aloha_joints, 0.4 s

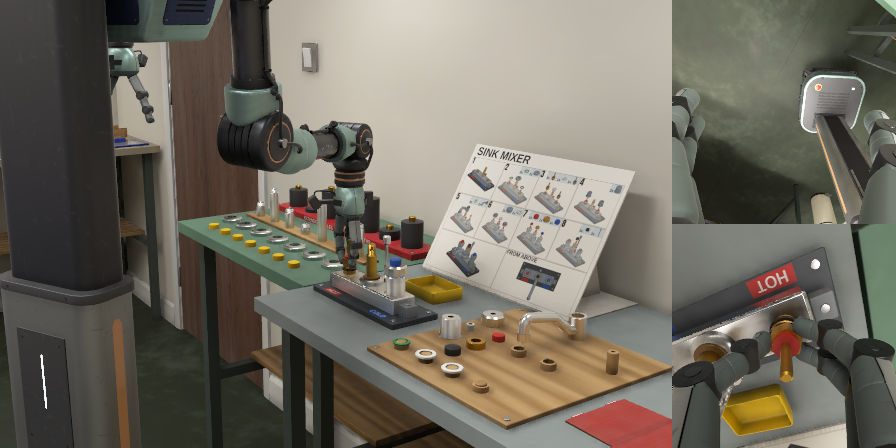R joints 0 -4 88 -4 -88 -44, 419 -212 68, 0 0 -100, 72 69 0, 15, tips 0 -17 145, 12 15 146, -12 16 146. L joints -43 141 119 -70 30 -52, 412 363 322, 0 0 -100, 0 -100 0, 126, tips 0 75 145, 12 -74 147, -12 -74 147. Torso joints 944. Base. Camera -974 -981 531, 84 48 -24, 50 -87 0
[-0.748, 2.457, 2.071, -1.216, 0.518, -0.911, 1.00, 0.000, 0.075, 0.145, 0.012, -0.074, 0.147, -0.012, -0.074, 0.147, 0.004, -0.071, 1.528, -0.073, -1.529, -0.765, 0.12, 0.000, -0.017, 0.145, 0.012, 0.015, 0.146, -0.012, 0.016, 0.146, 0.944, 0.000, 0.000, 0.000]

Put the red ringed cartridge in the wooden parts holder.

[-0.746, 2.453, 2.074, -1.224, 0.519, -0.905, 1.00, 0.000, 0.075, 0.145, 0.012, -0.074, 0.147, -0.012, -0.074, 0.147, 0.004, -0.072, 1.536, -0.077, -1.540, -1.633, 0.00, 0.000, 0.012, 0.129, 0.012, -0.007, 0.136, -0.012, -0.007, 0.136, 0.944, 0.000, 0.000, 0.000]
